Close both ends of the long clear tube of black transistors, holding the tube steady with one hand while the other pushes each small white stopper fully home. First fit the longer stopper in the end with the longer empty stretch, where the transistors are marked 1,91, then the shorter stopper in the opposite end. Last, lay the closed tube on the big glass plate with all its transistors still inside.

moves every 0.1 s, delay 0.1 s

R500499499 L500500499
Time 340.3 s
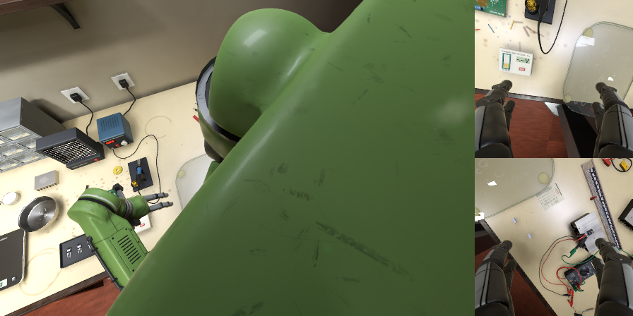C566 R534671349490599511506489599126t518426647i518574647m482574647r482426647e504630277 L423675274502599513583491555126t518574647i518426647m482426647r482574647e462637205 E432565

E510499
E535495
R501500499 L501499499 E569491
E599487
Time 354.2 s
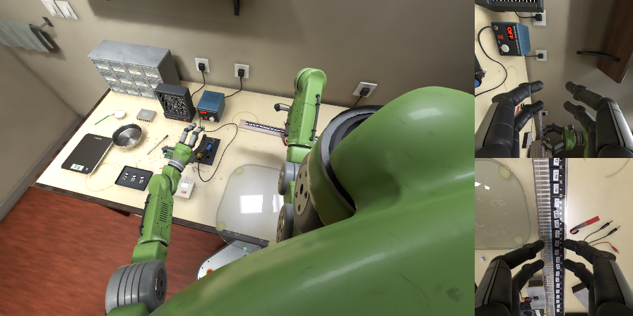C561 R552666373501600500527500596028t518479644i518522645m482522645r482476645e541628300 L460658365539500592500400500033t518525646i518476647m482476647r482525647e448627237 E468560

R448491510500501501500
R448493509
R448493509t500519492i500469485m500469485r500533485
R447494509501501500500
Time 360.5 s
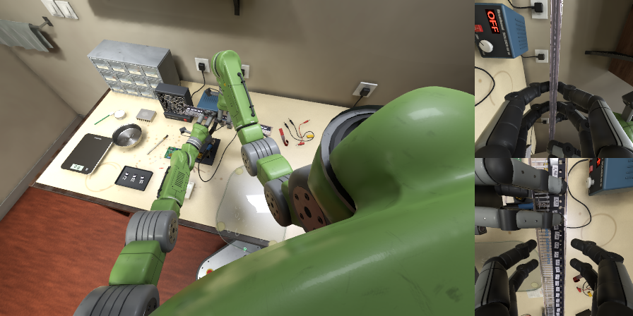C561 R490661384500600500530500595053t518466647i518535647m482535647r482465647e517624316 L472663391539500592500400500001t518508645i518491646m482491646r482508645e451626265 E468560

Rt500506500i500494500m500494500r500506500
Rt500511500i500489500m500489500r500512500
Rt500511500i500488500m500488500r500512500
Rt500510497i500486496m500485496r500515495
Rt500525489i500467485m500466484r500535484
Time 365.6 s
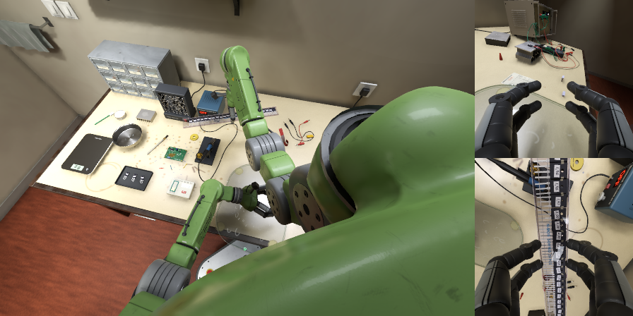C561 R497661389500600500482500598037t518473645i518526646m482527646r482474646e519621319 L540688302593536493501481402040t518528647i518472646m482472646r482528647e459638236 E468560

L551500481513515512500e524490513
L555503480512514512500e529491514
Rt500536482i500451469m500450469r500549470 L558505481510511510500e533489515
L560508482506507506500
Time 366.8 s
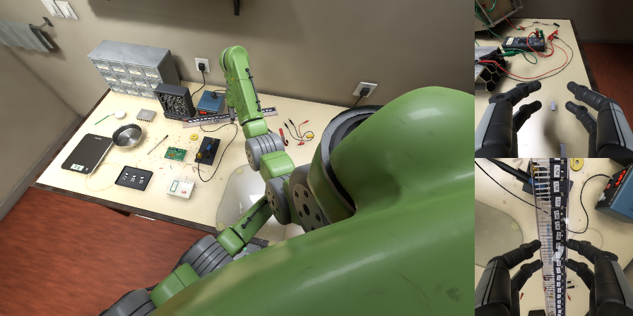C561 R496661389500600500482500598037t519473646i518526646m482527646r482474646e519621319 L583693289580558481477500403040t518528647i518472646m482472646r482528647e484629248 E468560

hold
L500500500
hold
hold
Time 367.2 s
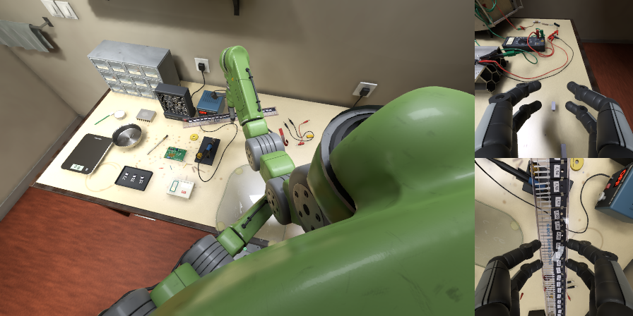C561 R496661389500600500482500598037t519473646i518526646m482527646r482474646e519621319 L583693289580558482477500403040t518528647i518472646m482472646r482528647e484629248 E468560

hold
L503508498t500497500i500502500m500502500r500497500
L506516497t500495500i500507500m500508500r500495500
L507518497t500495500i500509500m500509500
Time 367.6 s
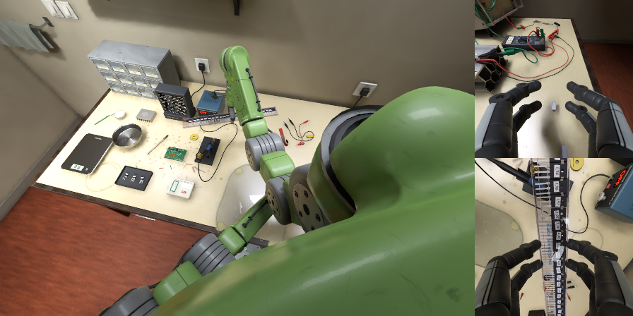C561 R496660389500600500482500598037t519473646i518526646m482527646r482474646e519621319 L584696289580558481477500403037t518526647i518473646m482473646r482527647e485629249 E468560

L506516498t500495500i500504500m500504500r500495500
L504514498t500495500i500504500m500504500r500495500
L503512498t500499500i500501500m500501500r500499500
L503510498t500491497i500513496m500514496r500487496
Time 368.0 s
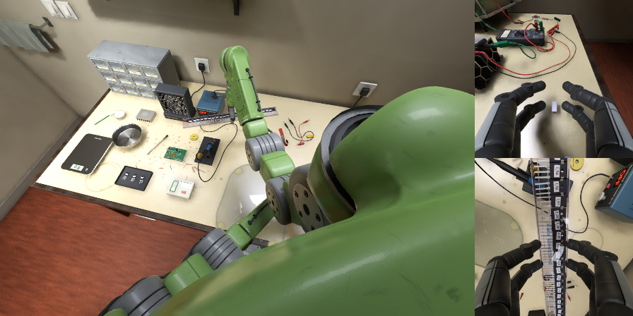C561 R496661389500600500482500598037t519473646i518526646m482527646r482474646e519621319 L586703289580557481477500403024t518520647i518480646m482480646r482521647e489628252 E468560

L503509498t500499500i500501500m500501500r500498500
L501506498t500493498i500508498m500508498r500491497
Lt500503501i500495502m500495502r500504502
hold
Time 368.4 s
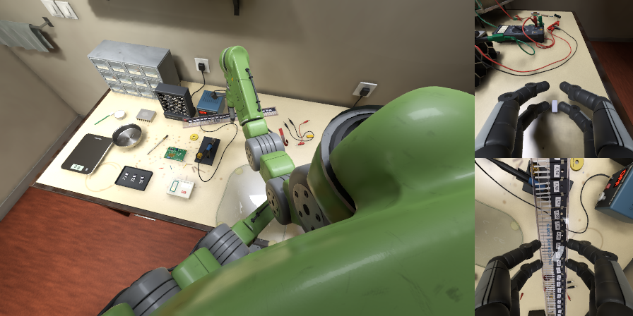C561 R496661389500600500482500598037t519473646i518526646m482527646r482474646e519621319 L587706288580557481477500403013t518515645i518486645m482486645r482514645e492627254 E468560

hold
hold
hold
L499498498
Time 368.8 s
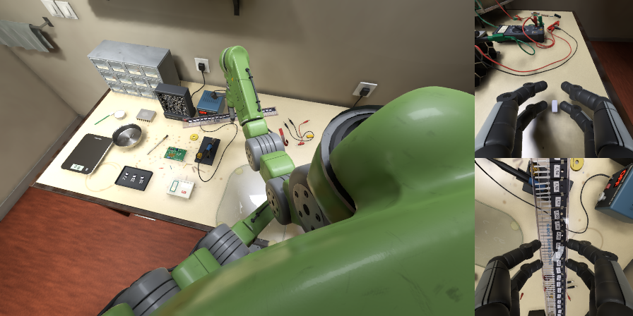C561 R496661389500600500482500598037t519473646i518526646m482527646r482474646e519621319 L587706288580558481477500403020t518518646i518482646m482482646r482518647e492627254 E468560

hold
hold
hold
Lt500499500i500502500m500502500r500497500
Lt500496500i500504500m500504500r500495500
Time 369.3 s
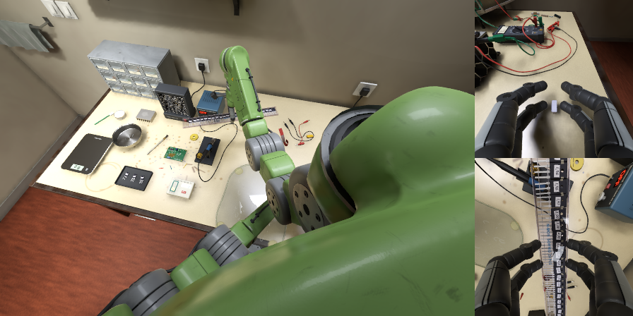C561 R496661389500600500482500598037t519473646i518526646m482527646r482474646e519621319 L587706288580558482477500403021t518518646i518482646m482482646r482518647e491627254 E468560

Lr500495500
Lt500496501i500504500m500504500r500495500
Lt500496501i500504500m500504500r500495500
Lt500496500i500504500m500504500r500495500
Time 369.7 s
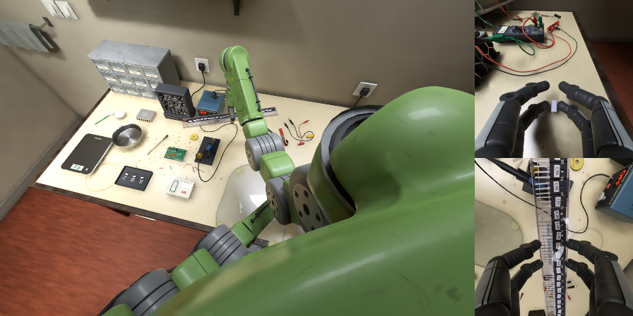C561 R496661389500600500482500598037t519473646i518526646m482527646r482474646e519621319 L587706288580558481477500403012t518514647i518486646m482486646r482513647e491627254 E468560

Lt500495500i500504500m500505500r500495500
Lt500495500i500504500m500501500r500499500
Lt500495500i500504500m500499500
Lt500495500i500504500m500499499
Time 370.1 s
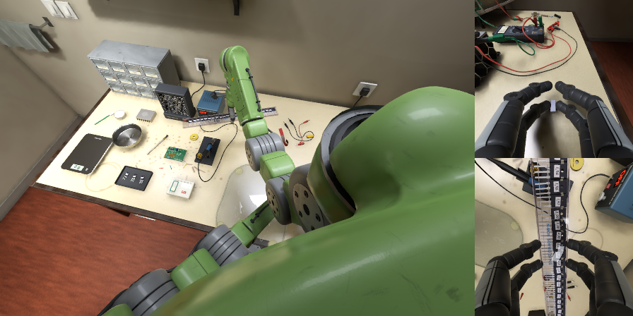C561 R496661389500600500482500598037t519473646i518526646m482527646r482474646e519621319 L587706288580558481477500403000t518507647i518491646m482488647r482511647e491627254 E468560

L499497499i500505500
L498487500t500496498i500505498m500508498r500492497
L493475503500500499500t500485491i500522487m500525488r500475487
L478469507498495498500t500489494i500515492m500518493r500482492
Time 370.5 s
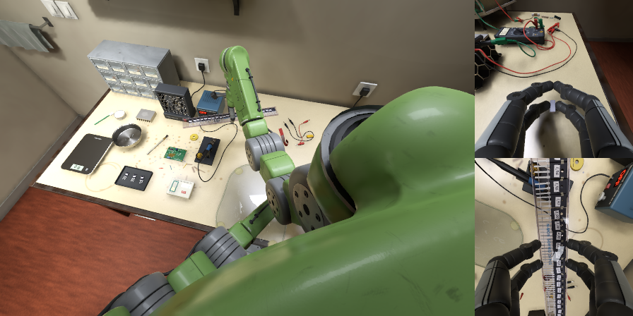C561 R496661389500600500482500598037t519473646i518526646m482527646r482474646e518621319 L586701289580557482478500403000t518505646i518493646m482489646r482509647e488628251 E468560

L462469511496489496500t500497498i500504498m500506498r500493497
L448478514494484494500t500499499i500502499m500505498r500495498
L441487516493481493500t500499499i500502499m500505498
L438493516492479492500t500499499
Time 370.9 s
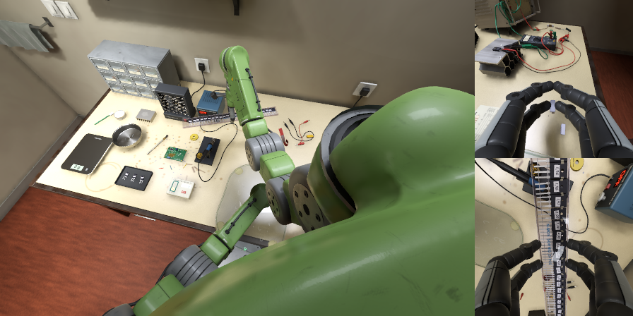C561 R496660389500600500482500598037t519473646i518526646m482527646r482474646e519621319 L570692294585552492494495400000t518505646i518493646m482488647r482509647e475633243 E468560

L439494517492478492500
L439495517492478492500
L439495516492478492500t500498499
L438495516493478492500
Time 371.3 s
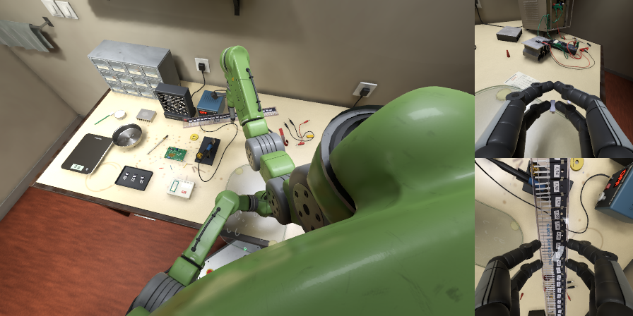C561 R496661389500600500482500598037t519473646i518526646m482527646r482474646e519621319 L545689302589543514523483404000t518506646i518493646m482488647r482509647e459637229 E468560

L438494517493478493500
L439492519492478493500
L441488521492478492500
L444483525493478492500
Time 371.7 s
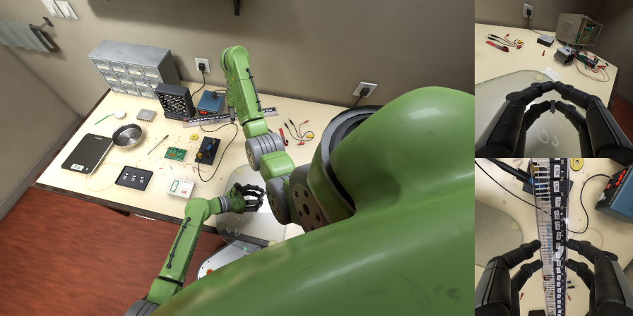C561 R497660389500600500482500598037t519473646i518526646m482527646r482474646e519621319 L519686310586537537548469418000t518506646i518493646m482488647r482509647e453637217 E468560

L447478528493478493500
L449475530493479493500
L450473531493479493500
L450472532493478493500t500497499
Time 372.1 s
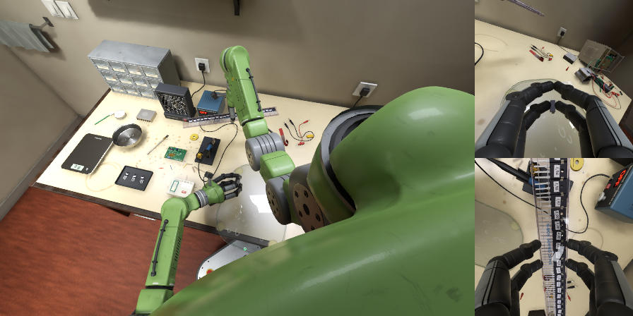C561 R496661389500600500482500598037t519473646i518526646m482527646r482474646e519621319 L497676322575533557566455439000t518506646i518493646m482488647r482509647e452635212 E468560

L449472532492478493500
L450473532492479493500i500503499
L450472532493479494500
L450472532493478494500
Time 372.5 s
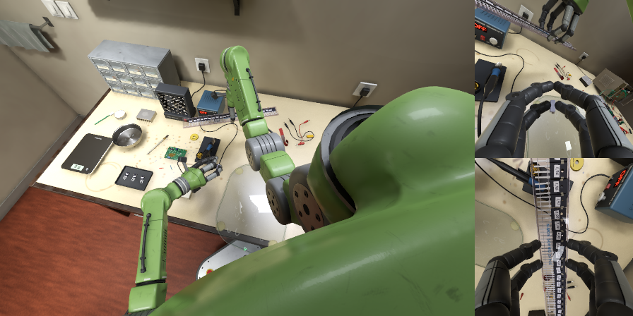C561 R496660389500600500482500598037t519473646i518526646m482527646r482474646e519621319 L476665336559534573575443466000t518505646i518492646m482488647r482509647e453632214 E468560

Re500501501 L450471532493478493500i500504498e496484517
Rm500450468r500549471 L450471532493478493500
L450472533493479494500
L452475536493481495500i500503499
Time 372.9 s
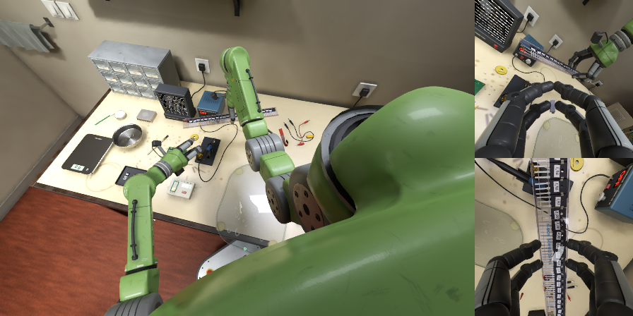C561 R497661389500600500482500598037t519473646i518526646m482527646r482473646e519622319 L455654349539537584574433494000t518505646i518493646m482488647r482509647e451626221 E468560

L454478541495484495500
L460484546497490497500t500498499
L466490548
L472493544499498500500
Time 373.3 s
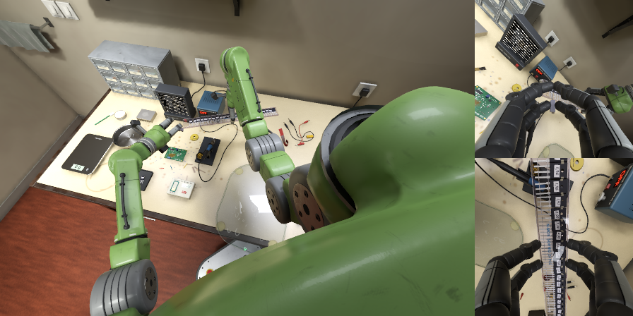C561 R497661389500600500482500598037t519473646i518526646m482527646r482473646e519622319 L437646367526540588570429512000t518506646i518492646m482488647r482509647e446621236 E468560

L478495537
L483495528
L487496520t500497499
L490497516
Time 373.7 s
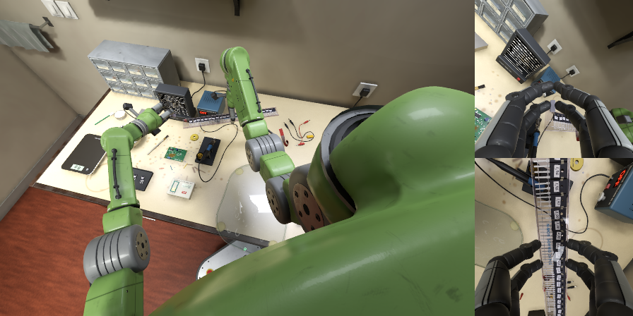C561 R497661389500600500482500598037t519473646i518526646m482527646r482473646e520622318 L428645381526541587569429513000t518506646i518492646m482488647r482509647e439617252 E468560

L492497513
L495498508
hold
hold
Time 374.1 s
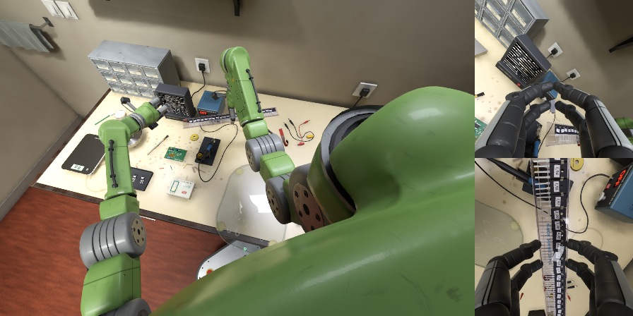C561 R497661389500600500482500598037t519473646i518526646m482527646r482473646e520622319 L425644386526541588569429513000t518505646i518492646m482488647r482509647e436614258 E468560

hold
Lt500498499
hold
hold
L499503499501500496500
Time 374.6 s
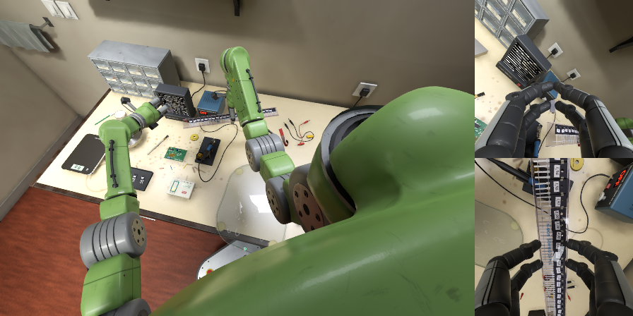C561 R497661389500600500482500598037t519473646i518526646m482527646r482473646e519622319 L425644386525541588570429513000t518505646i518492646m482488647r482509647e436614259 E468560

L499506499502500492500
L499511499503500487500t500497499
L499513499503500484500
L499513499503500483500
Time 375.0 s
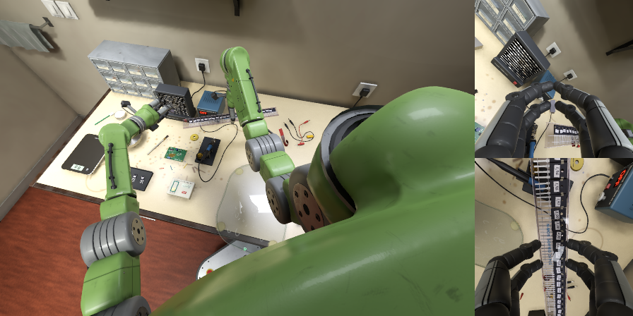C561 R497661389500600500482500598037t519473646i518526646m482527646r482473646e519622319 L425647387529536589562422511000t518505646i518492646m482488647r482509647e435616259 E468560

L499510499503500485500
L500509499502500488500t500498499
L500507499502500491500
L500505499501500494500
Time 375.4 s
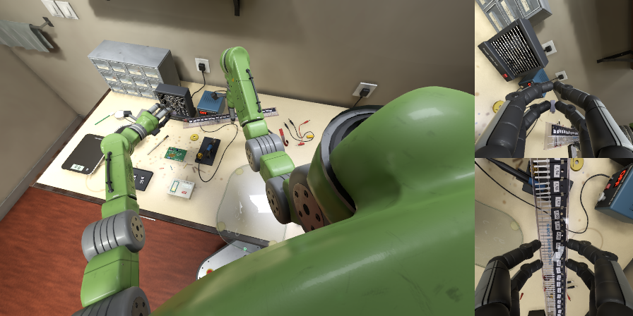C561 R497661389500600500482500598037t519473646i518526646m482527646r482473646e520622319 L425652387536526590544410508000t518505646i518492646m482488647r482509647e433619261 E468560

L500503498501500495500
L500502498501500495500
L500503499501500496500
hold
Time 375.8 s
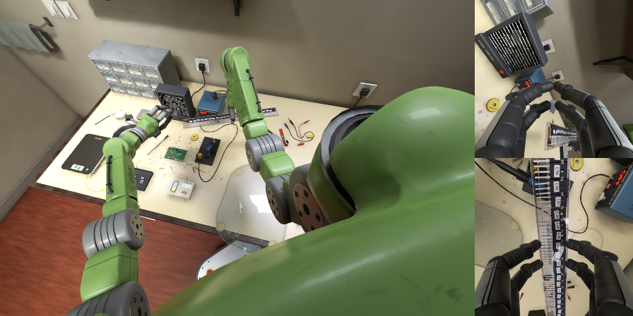C561 R497661389500600500482500598037t519473646i518526646m482527646r482473646e520622319 L425654387538521590536407507000t518505646i518492646m482488647r482509647e432621262 E468560

L500500498500500499500
hold
L500499498
hold
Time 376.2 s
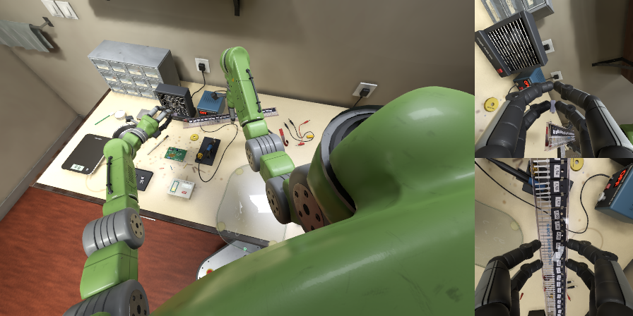C561 R497661389500600500482500598037t519473646i518526646m482527646r482473646e520622319 L425654387539520590534406506000t518505646i518492646m482488647r482509647e431621262 E468560

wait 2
L503505494501500497500
L506510490501500495500
L506511489501500494500
L504505492502500496500
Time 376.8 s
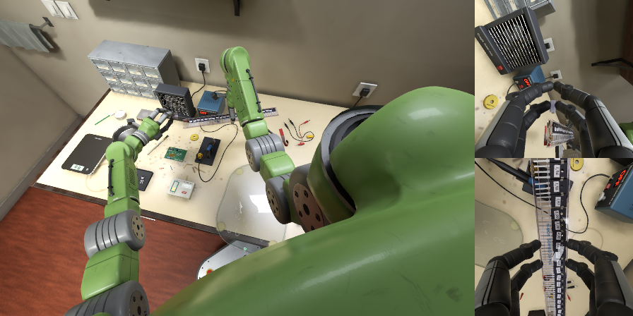C561 R497661389500600500482500598037t519473646i518526646m482527646r482473646e520622319 L426657385539518590531405506000t518505646i518492646m482488647r482509647e432623261 E468560

L504506493501500496500
L504506494500500497500
L505504495501500497500
L505502495501500497500
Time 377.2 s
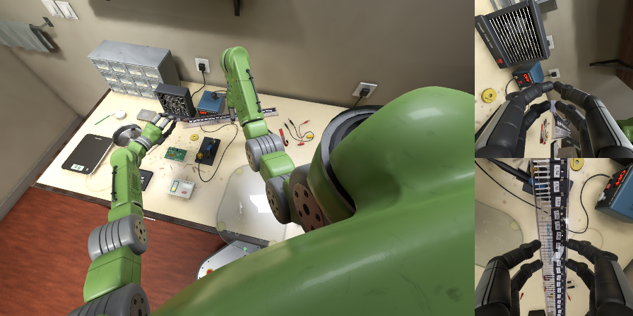C561 R497661389500600500482500598037t519473646i518526646m482527646r482473646e520622319 L428660383540515590525403505000t518505646i518492646m482488647r482509647e433626259 E468560

hold
hold
L500499498
Ri500451468r500549472
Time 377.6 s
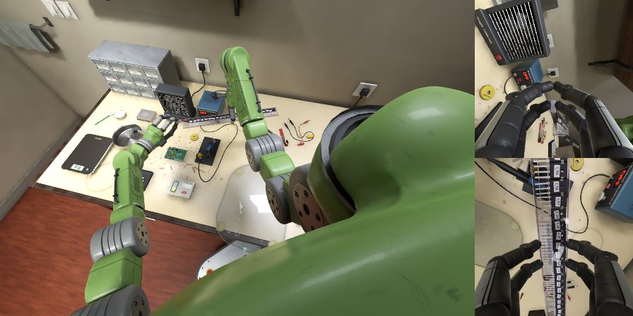C561 R497661389500600500482500598037t519473646i518526645m482527646r482473646e520622319 L429661382540513591523403504000t518505646i518492646m482488647r482509647e433626258 E468560

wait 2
L502499495
L504499493
L504499494
L503499497
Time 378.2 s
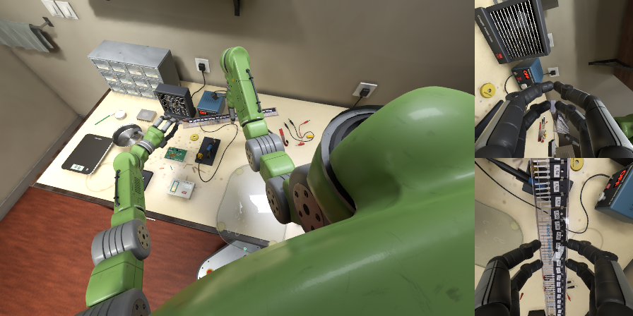C561 R497661389500600500482500598037t519473646i518526645m482527646r482473646e520622319 L430661381540513591523403504000t518505646i518492646m482488647r482509647e434627257 E468560

L503500498
L502499499
L502497499
L502496499
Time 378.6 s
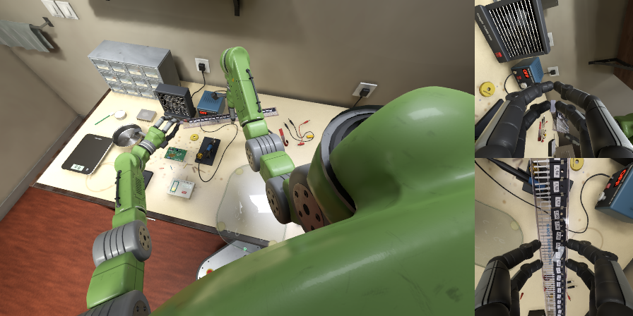C561 R497661389500600500482500598037t519473646i518526645m482527646r482473646e520622319 L431661381540513591523403504000t518505646i518492646m482488647r482509647e435627256 E468560

L501496498500500499500i500504498
L501497498501500497500
L501500499501500494500
L501504499502500490500t500497499
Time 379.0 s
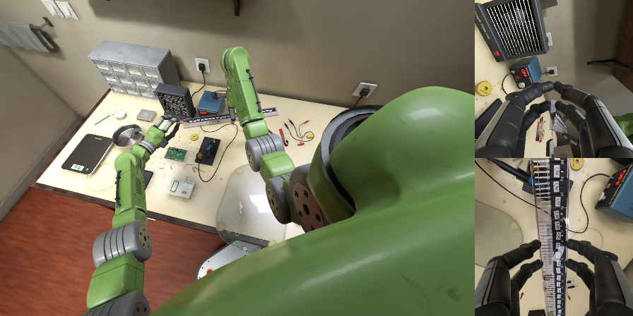C561 R497661389500600500482500598037t518473646i518526645m482527646r482473646e519622319 L432660381541512591520402504000t518505646i518493646m482488646r482509647e435627256 E468560

L501505499502500488500
L501506499502500488500i500504499
L502504499502500491500
L503502498501500494500
